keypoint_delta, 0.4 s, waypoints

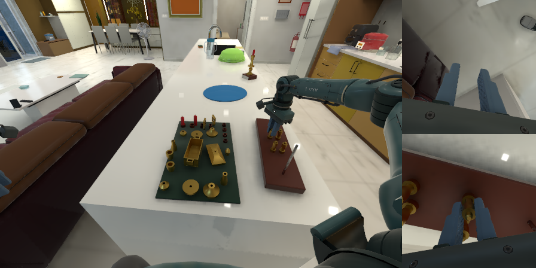R 309 417 553, 0 100 0, -29 0 96, 17. L -522 365 244, -1 100 0, 59 0 -80, 27. Base. Head -22 38. Camera 487, 0 62 79, 100 0 0

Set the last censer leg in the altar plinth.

R500505501495499514505499482 L500500501501501501501501501 B500500500
